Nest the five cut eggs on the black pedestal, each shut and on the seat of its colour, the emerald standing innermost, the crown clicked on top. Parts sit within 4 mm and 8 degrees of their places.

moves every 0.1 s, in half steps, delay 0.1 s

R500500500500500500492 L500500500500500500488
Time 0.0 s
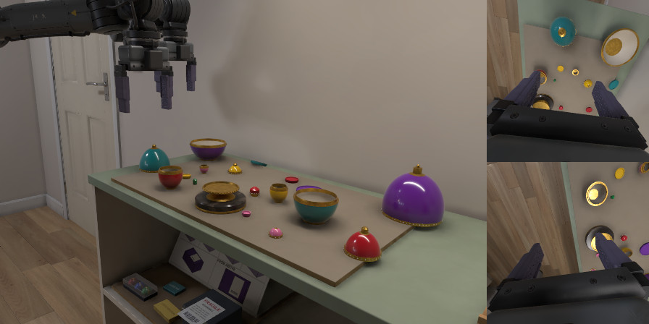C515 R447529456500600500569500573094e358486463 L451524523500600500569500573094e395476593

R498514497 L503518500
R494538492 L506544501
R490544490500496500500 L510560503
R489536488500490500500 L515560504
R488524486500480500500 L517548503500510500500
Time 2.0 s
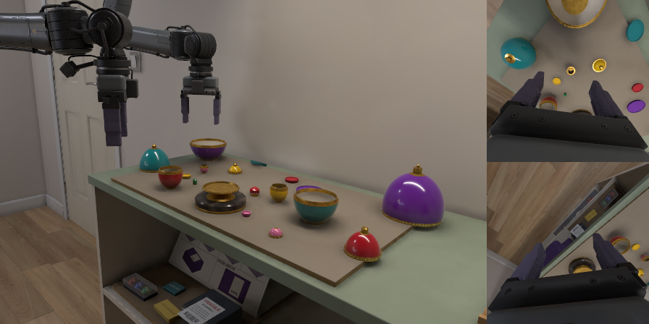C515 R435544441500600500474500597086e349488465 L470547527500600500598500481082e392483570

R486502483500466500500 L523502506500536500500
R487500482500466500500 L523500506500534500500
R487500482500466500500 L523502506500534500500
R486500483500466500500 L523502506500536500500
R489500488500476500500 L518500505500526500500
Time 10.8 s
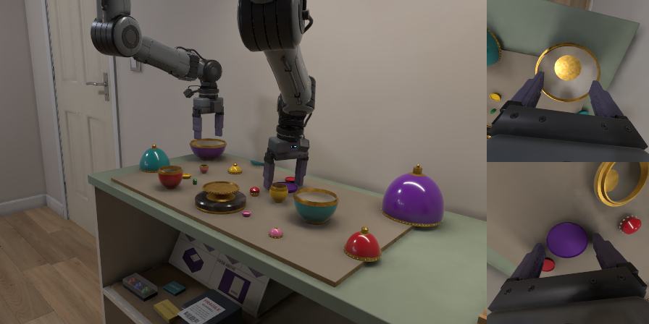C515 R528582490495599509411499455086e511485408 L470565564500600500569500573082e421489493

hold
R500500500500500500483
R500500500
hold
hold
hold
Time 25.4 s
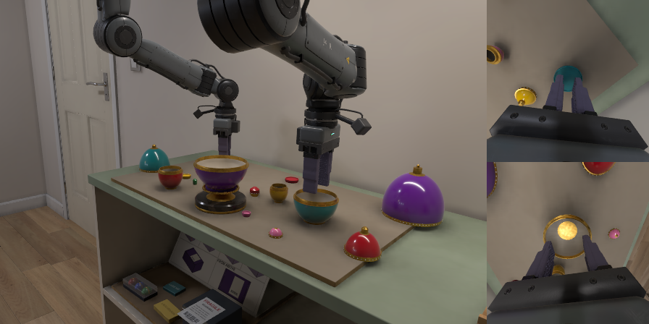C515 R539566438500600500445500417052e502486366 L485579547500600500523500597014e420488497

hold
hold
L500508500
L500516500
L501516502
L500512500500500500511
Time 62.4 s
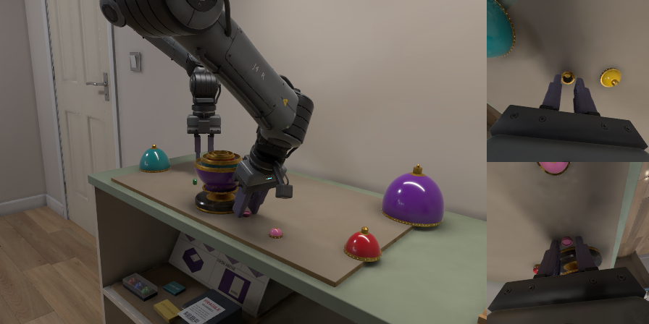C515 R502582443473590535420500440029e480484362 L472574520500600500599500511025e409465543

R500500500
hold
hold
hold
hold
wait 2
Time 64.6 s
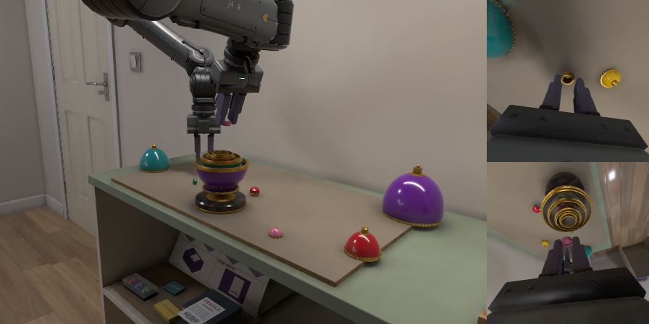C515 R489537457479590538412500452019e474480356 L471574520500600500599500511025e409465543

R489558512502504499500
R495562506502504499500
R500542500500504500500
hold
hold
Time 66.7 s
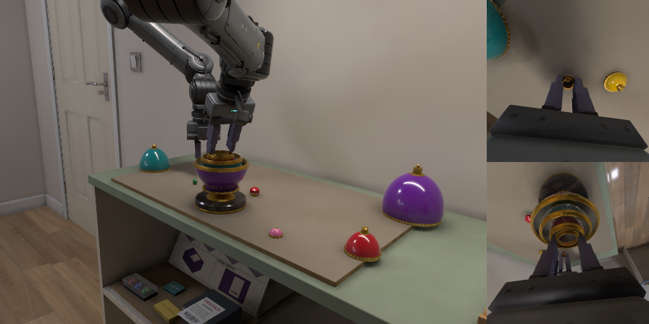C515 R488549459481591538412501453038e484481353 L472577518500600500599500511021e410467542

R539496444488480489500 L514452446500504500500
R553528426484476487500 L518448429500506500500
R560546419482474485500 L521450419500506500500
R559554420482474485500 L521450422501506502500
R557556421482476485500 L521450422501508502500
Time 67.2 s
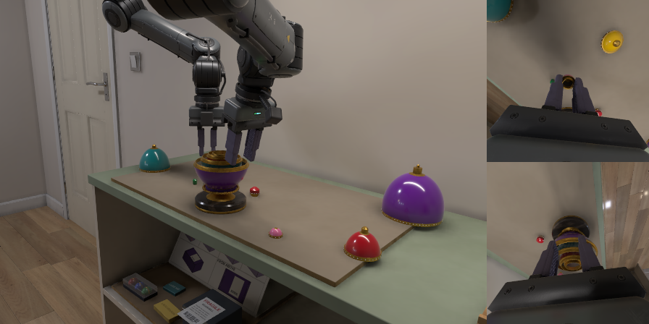C515 R501555442485596522423503436038e489480349 L476564502500600500600500507021e412469539

R556556424482476485500 L521450419500508500500
R555560425482474485500 L521452419500506500500e558528464
R552564432484476484500 L524452420498506501500e593508486
R537556452486480488500 L523456428498506501500e630476518
R522544472491486491500 L516462440501504502500e643454529
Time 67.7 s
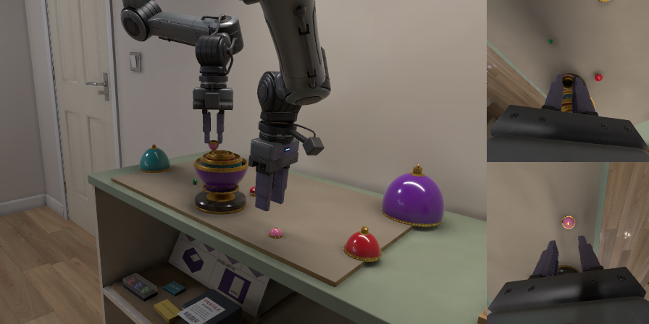C515 R516571421496600504440501420038e507476342 L483550479501600499600499500021e427475532

R511536485494490495500 L513464445501504502500e644446514
R506520488495494496500 L517462430500506503500e646444488
L517468430500506503500e635446466
L513490439500504503500e597462461
L509508457500504503500e556482465
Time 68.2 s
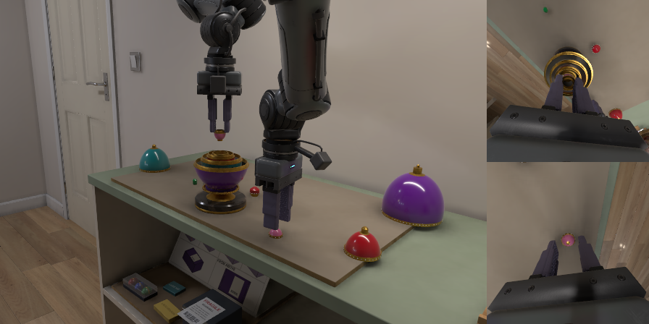C515 R518577419500600500445500416038e513476343 L488542460500600500600500495021e470460530

L505508479e523494481
L502502496500500500500e505498497
hold
hold
L498524501e507492503
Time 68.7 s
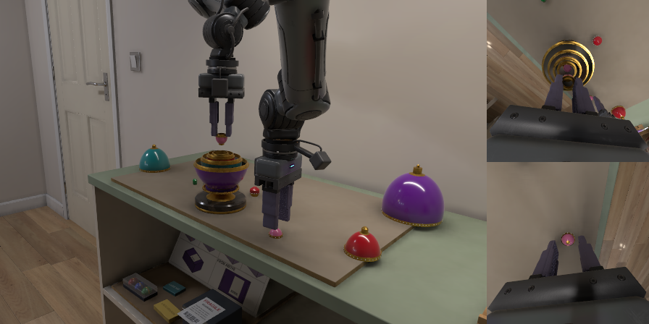C515 R518577419500600500445500416038e512476343 L488543458500600500600500494021e473460527

L498546504e505492504
L499546506e496502501
L500534503
L500518500
L500506500500500500504
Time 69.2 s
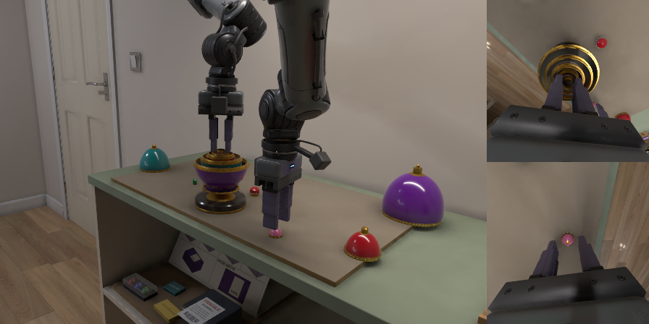C515 R518577419500600500445500416038e512475343 L488552458500600500600500494021e473460527

hold
hold
hold
hold
hold
L498496504500500500496
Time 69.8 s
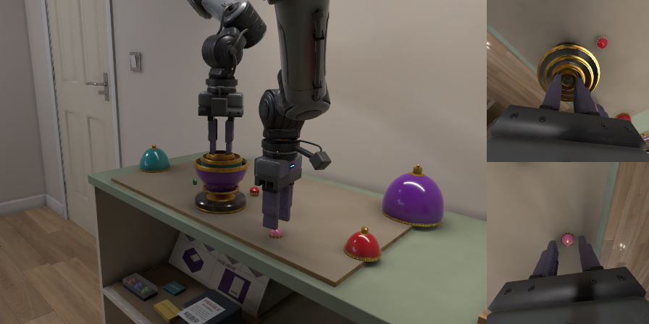C515 R518577419500600500445500416038e512476343 L488552458500600500600500494025e473460527

L492486516
L481478533
L468488559
R500500500 L458502579
L453514587
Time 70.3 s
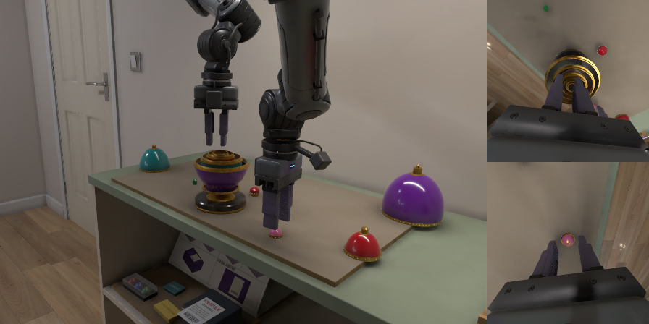C515 R518577419500600500445500416038e512475343 L483550468500600500600500494021e465456539

L454524584e429474569
L456540577e433476557
L462556568e438486541
L471572552e454502518
L479582537e471516501
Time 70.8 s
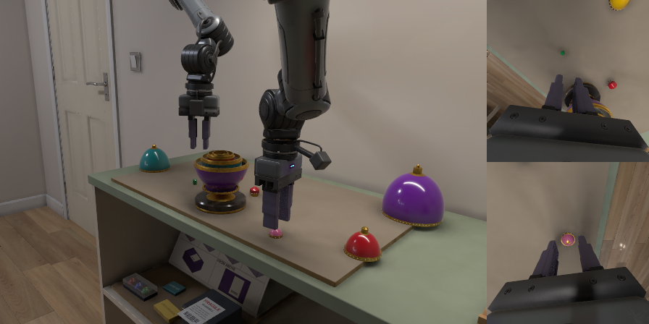C515 R518577419500600500445500416038e512475343 L472558488500600500600500494021e450452551

L489576520e488522489
L495560511e498522484
L500534503
hold
hold
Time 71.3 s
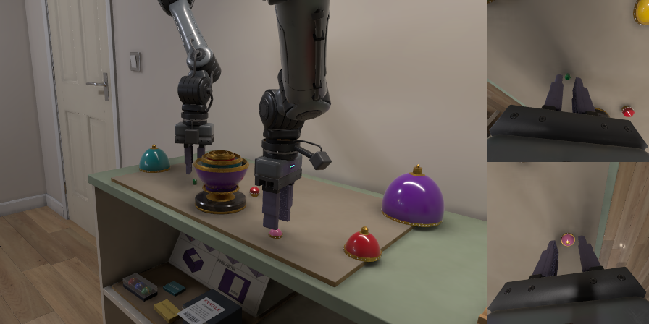C515 R518577419500600500445500416038e512476343 L468576493500600500600500494021e447457548

hold
L498514501
L500526503
L498526501
L500520500
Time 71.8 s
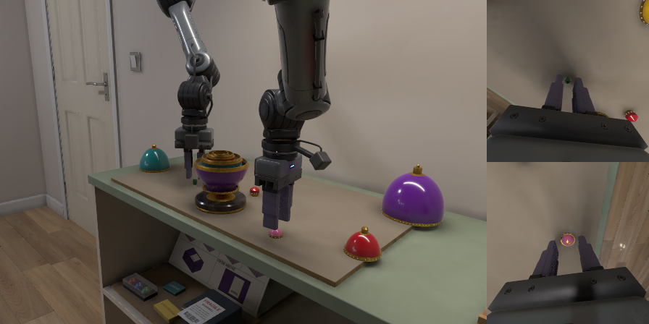C515 R518577419500600500445500416038e512476343 L468580494500600500600500494021e447459547

hold
hold
L500500500500500500488
hold
hold
hold
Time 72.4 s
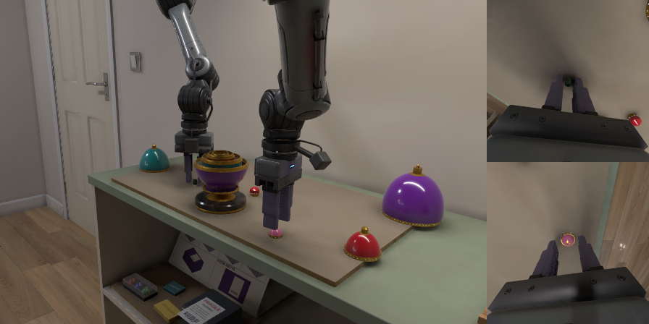C515 R518577419500600500445500416038e512476343 L468582493500600500600500494019e447459546

hold
hold
L502494499
L502470496
L506444491
L514426475e511476516
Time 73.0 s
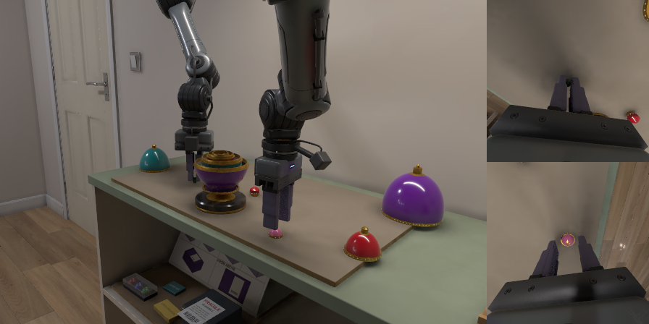C515 R518577418500600500445500416038e512476343 L468579493500600500600500494011e447458547

L523416457e527482503
L533418440e541494486
L538428432500500500500e553506470
L541434427e563512458
L542438424e571512445
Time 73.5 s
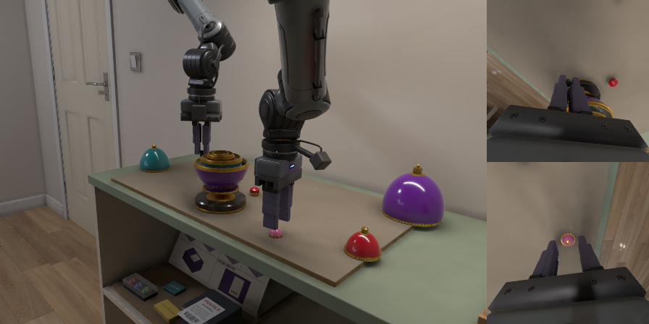C515 R518577419500600500445500416038e512476343 L477556478500600500600500494011e458456544

L544444420e579506435
L543456418e594488429
L534490437e586476437
L523522459e553488453
L509522481e517500476
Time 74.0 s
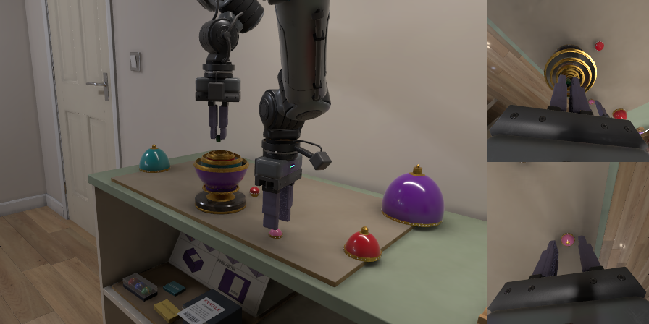C515 R518577418500600500445500416038e512476343 L487545460500600500600500494011e477454530

L503508493
hold
hold
L498510504
R500502500 L497518507
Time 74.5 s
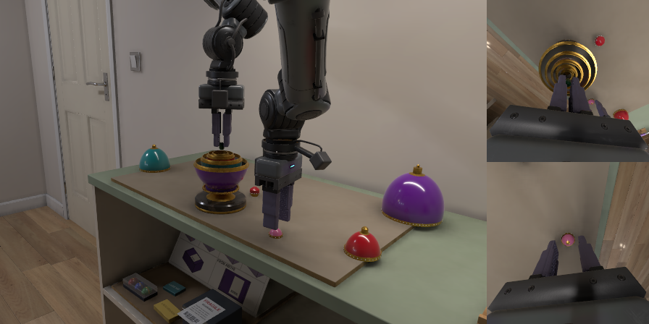C515 R518577419500600500445500416038e512475343 L488549457500600500600500494011e479454527

R498516501 L496518505
R498528501 L498514501
R498528501 L500508500
R501520502
R500510500
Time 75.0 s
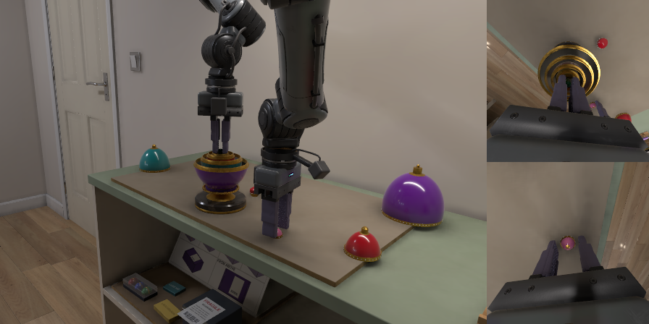C515 R518583419500600500445500416038e513477346 L488552458500600500600500494011e478455527

hold
R500500500
R500500500500500500487 L501500502500500500505
hold
hold
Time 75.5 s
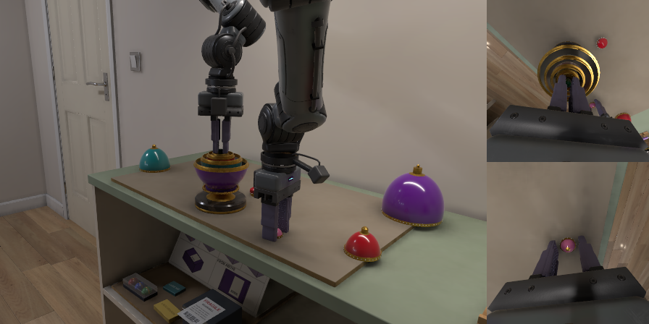C515 R518583419500600500445500416038e513477346 L488552459500600500600500494016e478455527

hold
hold
hold
hold
hold
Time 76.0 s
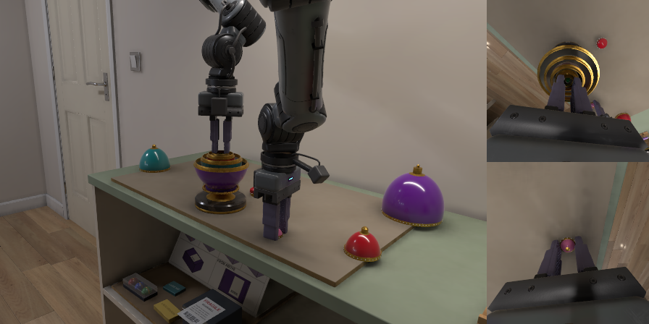C515 R518583419500600500445500416027e513477346 L488552459500600500600500494016e478455527

R500496500 L501498502500500500507
R498474504500496500500 L502480516
R494450509500494500500 L503466535
R484432523500490500500 L507484566
R472422537500486500500e471506501 L509514589
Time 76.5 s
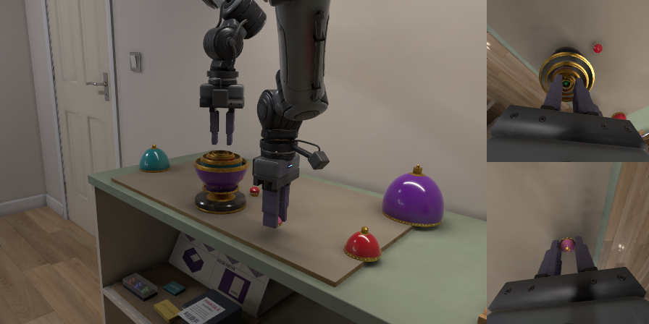C515 R517576420500600500448500414027e513476344 L489548464500600500600500494023e477453531

R462426551500486500500e458518517 L510532601
R455434558500486500500 L510540601
R452440563500484500500 L510544598e459480546
R448446566498484501500 L510544598
R449448567498486501500 L510544598
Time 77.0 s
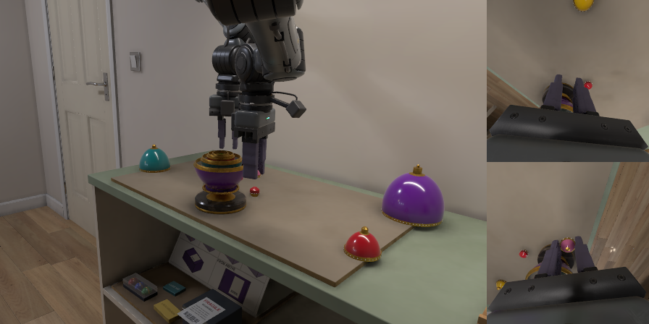C515 R505556435500600500461500408027e503480349 L491558491500600500600500494023e465446547

R451448569500486500500 L509544596
R451450569500486500500 L511544595
R452458568500486500500 L511542595
R457482557500488500500 L507536583
R469504539499490498500 L508528563e497498502
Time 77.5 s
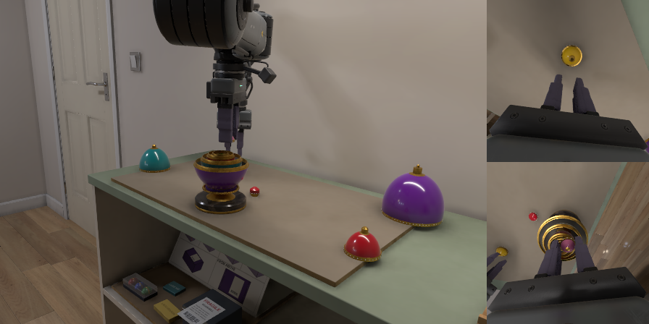C515 R491544454500600500474500403027e489486367 L494570518500600500600500494023e457445553

R485508520 L506516533
L502504510
R499500498501500502500
hold
R500504500
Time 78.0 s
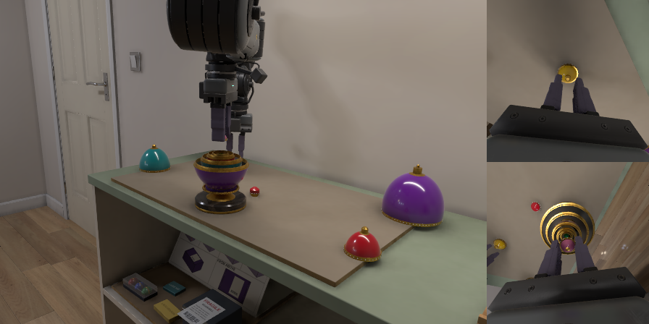C515 R488545458500600500477500403027e491487372 L494573524500600500600500494023e457444553

R500518503
R498532504 L500502500
R500534503 L500514500
R500526500 L499524498
R499512498 L498526497
